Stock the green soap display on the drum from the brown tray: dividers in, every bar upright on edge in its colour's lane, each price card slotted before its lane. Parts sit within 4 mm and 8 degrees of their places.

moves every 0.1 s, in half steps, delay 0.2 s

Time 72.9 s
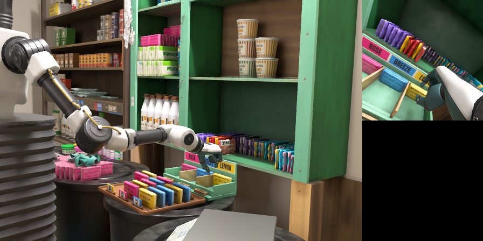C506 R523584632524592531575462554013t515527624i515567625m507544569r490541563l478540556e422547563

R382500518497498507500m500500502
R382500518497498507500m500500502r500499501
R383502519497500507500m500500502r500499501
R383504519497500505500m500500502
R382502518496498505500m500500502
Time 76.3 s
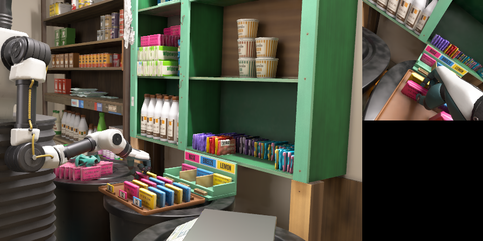C506 R458595642513596525578474557007t515531624i515562625m506544574r490540566l479539559e374563563

Rt500504499i501495498m500500499r500500499
R499496502t501510497i502490497m500500497r500500497l500500498
R499484502t501514496i502487496l501500497
R499466502m500500497r500500497
R499436502t501513496i502488496m500500497r500500497l501501497
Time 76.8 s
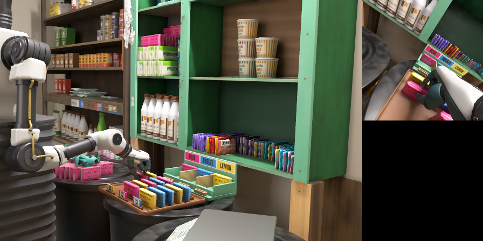C506 R458595642513596525578474557005t515531624i516560625m506544572r490540564l479539558e374563563

R501414503i502488496m500500497r500500497
R511414509501500498500m500500497r500500497l500500498
R525432518502500496500m500500497r500500497l500500498
R546462534504500495500
R566484548505500494500m500500497r500501498l500501498
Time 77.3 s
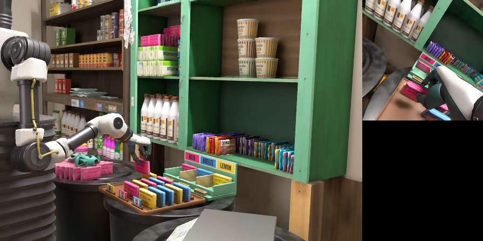C506 R461578644515596525578473557005t515531624i516559625m507544567r490540559l479539554e380563565

R585498559506500492500
R593498565507500490500
R594498568508502488500m500501498r499501499l500501499
R593498567508502488500
R584502561508502488500
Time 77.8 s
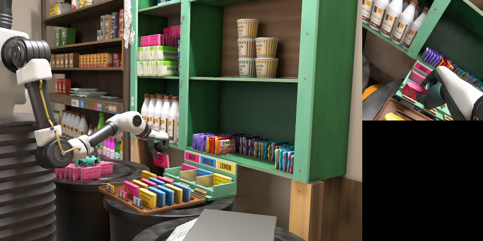C506 R482577658521593530576465555005t515531624i516559625m507544564r490541557l479541552e396562579

R571504550507500490500t502513496r500501499l500501499
R549508536505500494500
R530506521503500495500
R511504509
hold
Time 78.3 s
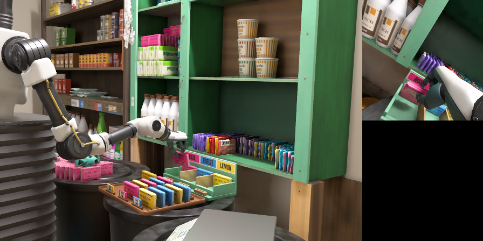C506 R499579670527590534574458553006t515531624i516559625m507545563r490542556l478542551e405558592

hold
hold
R498500499500504500500
R500504500499506502500
R500510500
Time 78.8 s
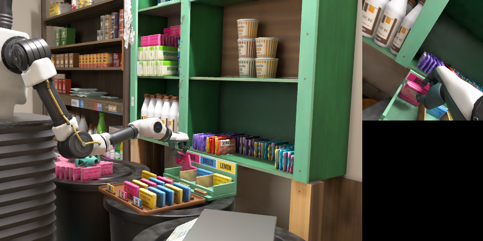C506 R499579670528590534574457552006t515531624i516559625m507545563r490542556l478542551e405558593

R499514502
R501528503
R503538503
R505542504
R503540503t502510497i501491497
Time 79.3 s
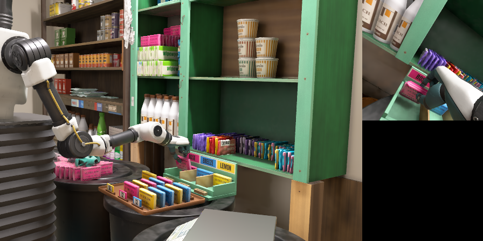C506 R500586671527590533575458551006t515531624i516559625m507545563r490542556l478542551e405558594

R501530503t500503499i500497499
R500516500t500499500i500501500
Rt500498500i500503500
hold
R496490498
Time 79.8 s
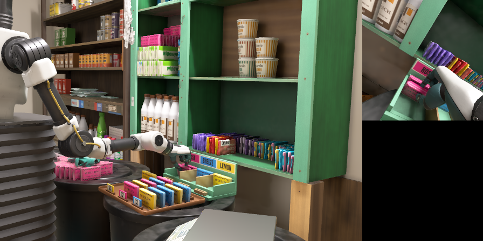C506 R501593672527590534575458551009t515529624i516561625m507545563r490542556l478542551e405557596

R496484498
R497478501i500502500m500499503r500499502l500499502
R499470502t499498500i499504500m500498504r500499504l500499503
R495462497m500499507l501498506
R488458492i499503500m500500504r500499506l501499503
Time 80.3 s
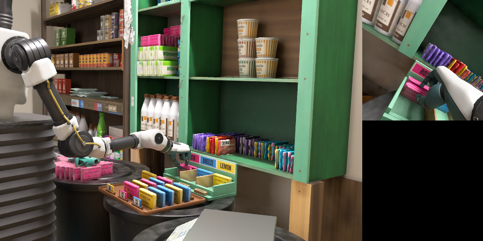C506 R501590672527590534575458551010t515528624i516564625m507544565r490541558l478541552e405557596

R473470483498500504500m500500503
R458486472497498505500m500500502r500499505l500500502
R438498458495498506500r500500502
R420504448494498508500m500500502r500500502
R407504439493498510500m500500502l500500502
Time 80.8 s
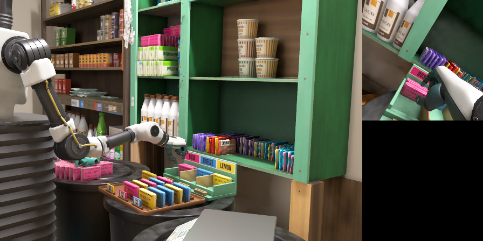C506 R493584666525591532576461552013t515527624i515568625m507543571r490540565l478540557e401560588

R405504439492498512500m499500502
R409508440491498511500m499500502
R419512447493498510500m500501502l501499501
R439516461495498506500
R457518474497498505500
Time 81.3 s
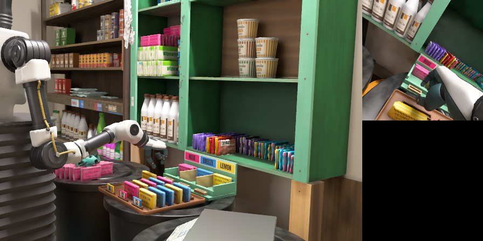C506 R471587651516595526578471556013t515527624i515568625m506543573r490540566l478540559e385564573

R479512488498498504500
R493504497
hold
hold
hold
R498502499
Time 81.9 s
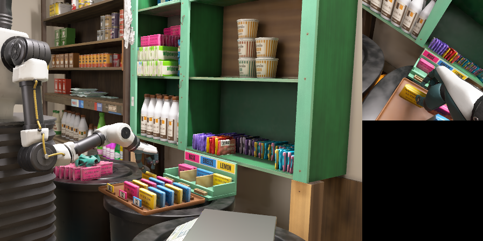C506 R465590647513596525578474557014t515527624i515568625m507544574r490540566l479539560e381564568

R498508499
R498516499
R498522499t500504500i500496500
R498520499
R499514502i500496500
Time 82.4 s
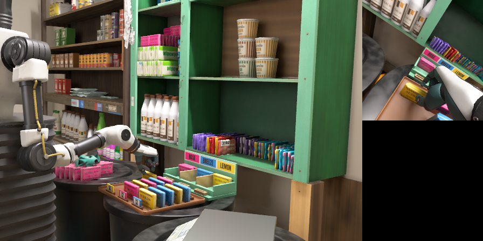C506 R465593647513596525578474557013t515528624i515567625m507544574r490540566l479539560e381564568

R499504502t500503500i500501500
Rt500503500i500502500
hold
Rt500503500
Rt500503500
R497494501t500503500
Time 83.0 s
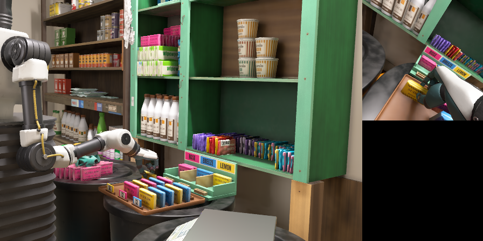C506 R465596647513596525578474557007t515533624i515566625m507544575r490540566l479539560e380564568

R497482501t500501500i500498500
R500466500t501506498i501492498m500500498r500500498l500500498
R504438500t501511496i502487496m500500497r500500497
R510418498t501513496i502487496m500500497r500500497l501500497
R528418491501500498500m500500497r500500497
R547438484502500496500t499495503i498506503m500500503r500500503l500500502
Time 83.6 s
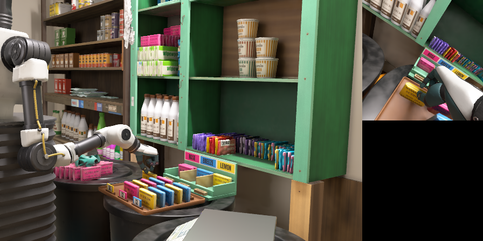C506 R466587647514596526578474557000t516542622i517557623m507544572r490540564l479539558e384563568

R542466486t499496503i499505503r500500503
Rt499498502i499503502
Rt500502501i500498501
Rt500503500i500496500
Ri500495500
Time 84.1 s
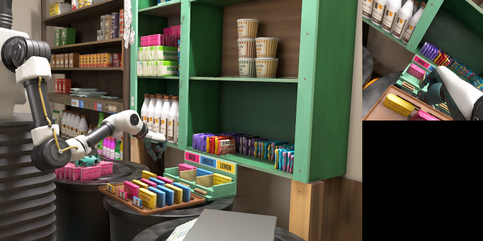C506 R474577645515595526578472557000t515540624i516560625m507544575r490540566l479539559e394561563

R497500501t500488500i499505500
R493506501t500484500i499510500
R482516505499500502500i499510500
R471532511
R464544512
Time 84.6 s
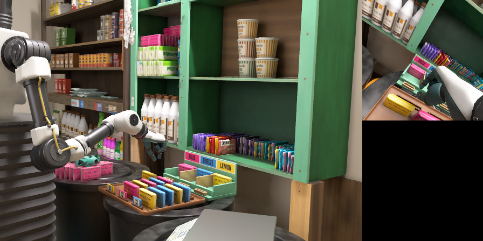C506 R473578645515595526578472556008t515531625i515564626m507544575r490540566l479539559e392561564

R466548511497500501500
R474540508
R484524506
hold
R497500501
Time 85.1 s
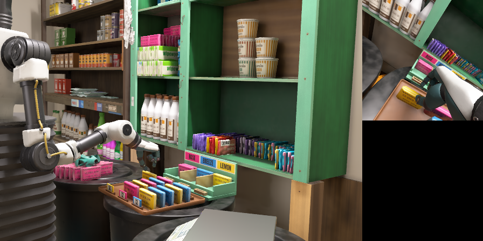C506 R466589647514596525578474557014t515527624i515567626m507544575r490540566l479539559e382564569

hold
hold
R498500499
R498508499
R498518499
R498522499t500506500i500494500
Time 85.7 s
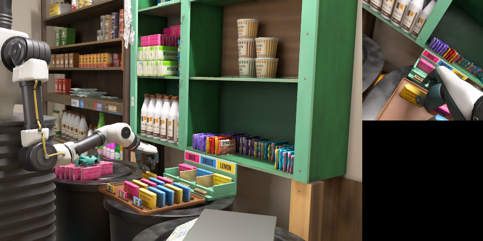C506 R465591647514596525578474557014t515527624i515567626m507544575r490540566l479539559e381564569

R500520500
R499512502502500501500i501493500
R499506502t500505500i500500499
Rt500503499i501494498m500500499
Rt501508497i502489496m500500497r500501498l500500498
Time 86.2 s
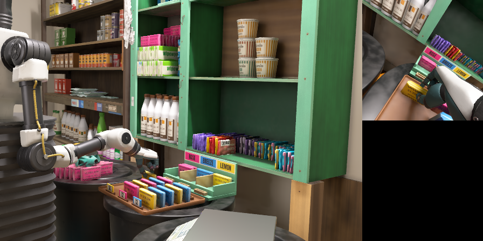C506 R466595648513596526578474557007t515532625i515563626m507544575r490540566l479539559e381564569

Rt501512496i503483495r500500497l501500497
Rt501514495m500500497
R497494501t501514496i502486496m500500497r500500497l501501497
R497482501m500500497r500500497
R498466499m500500497r500500497l500500498
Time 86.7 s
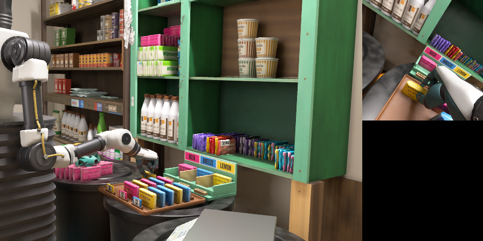C506 R466595647513596525578474557005t515532624i516560625m507544571r490540562l479539556e381564569

R503436499m500500497r500500497l500500498
R511416496
R530416492502500496500t502515495m500500497r500501497l500501498
R551438484502500496500
R580464475503500495500i502487495m500500497l500501498
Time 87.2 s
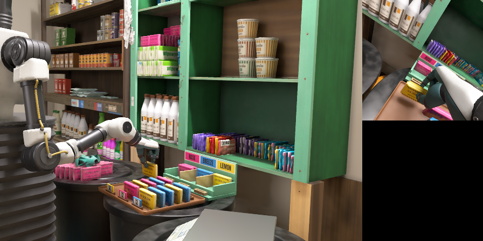C506 R470580646515595526578473556005t515532624i516560625m507544566r491541558l479540552e387563567

R597484470505500494500r499501499
R608494466506500492500
R611496465506500492500
R612496463506500492500m500501499r500502499l500501500
R612496463506502492500
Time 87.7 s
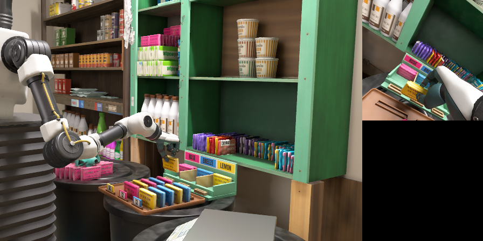C506 R493577639519594530576467556005t515532624i516560625m507544564r490542556l478541551e409553555

R612496463506502492500
R609498464506502492500
R598500468504502491500
R582502474503502493500
R556506484503500495500
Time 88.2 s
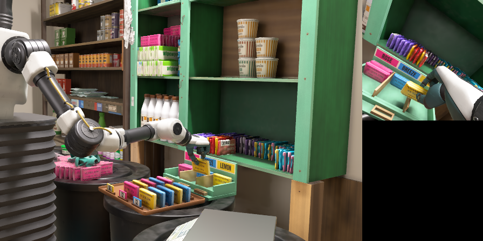C506 R522577630525591534575460553006t515532624i516560625m507545563r490543556l478542551e424544558

R534506489
hold
hold
R496496500
R496496500501500498500
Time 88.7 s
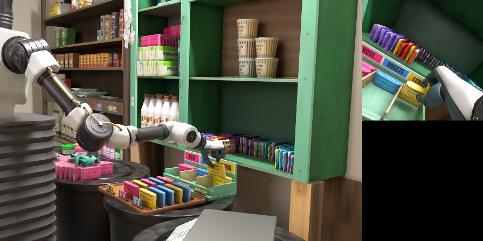C506 R530579628527590535574458553006t515532624i516560625m507545563r490543556l478542551e428542562

hold
hold
hold
Rt503515495i501488496
hold
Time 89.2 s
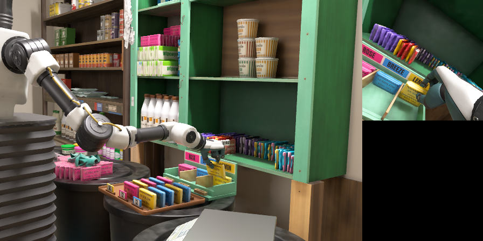C506 R530579628527589535573457553006t515532624i516560625m507545563r490543556l478542551e428542562

hold
hold
R496498498
R496502498499502497500
R498512499
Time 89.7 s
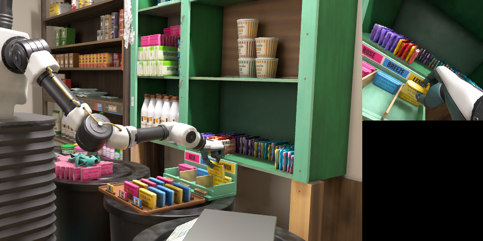C506 R530579628527589535573457553006t516532624i516560625m507545563r490543556l478542551e428542562

R499520502
R501528503
R503536503
R503538503
R503536503t501511497i502491497
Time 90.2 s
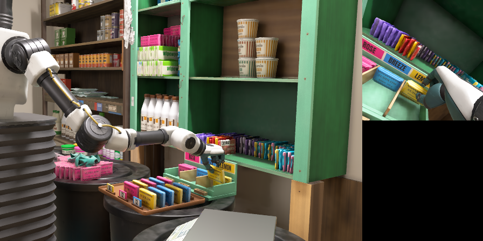C506 R531586628528589535573456552006t516532624i516560625m507545563r490543556l478542551e427544566

R501524503t500504499i500497499
R499514502t500499500i500501500
Rt500497500i499503500
Rt500497500
R496488498i500502500
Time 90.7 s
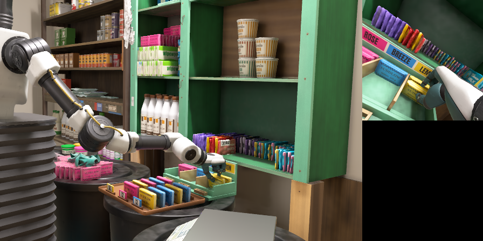C506 R532593629528589535573456552009t516529624i515563625m507545563r490543556l478542551e428544570

R496482498t501500500
R496474500t500501500i500501500m500500502r500499501l500499501
R497470501t500498500i500503500r500499502
R492462498t499498500m500501504l500500503
R485458495m499499504r500498506l500500504
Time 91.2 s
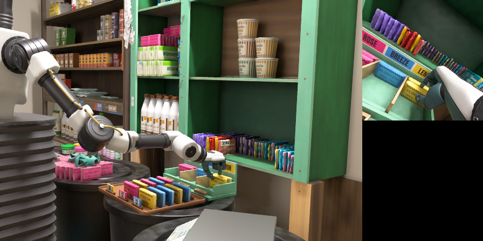C506 R532588629528589535573456552013t516528624i515566625m507545564r490542557l478541552e428544568

R467468489496500498500t499499500m499500504r500499504l501499503
R452484485494502499500m500497505l501497504
R426496479489502499500m500499505r500500502l501498503
R406498474487504499500m500499504l501499503
R390500471486504498500r500500502
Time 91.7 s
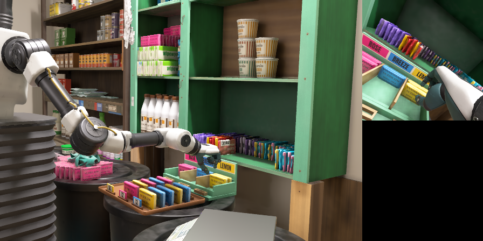C506 R523584626529591530574458553014t515527624i515567626m506543571r490541562l479539557e422545557

R384502469486504498500m500500502r500500502l500500502
R384502469486504498500r500500502l500500501
R384502469485504500500
R386502470485504500500r500499501
R385502467483506499500
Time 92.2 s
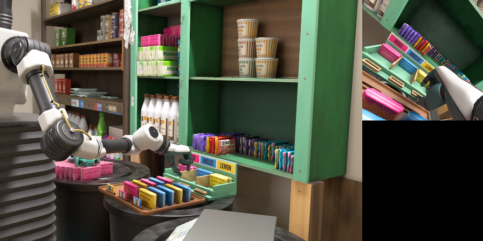C506 R495585617532593517575464555014t515526624i515567626m506543574r490541565l479539560e407544537

R385504467483506499500
R386504470485504500500
R388506471485504500500
R394506471485504500500
R414512476487504500500
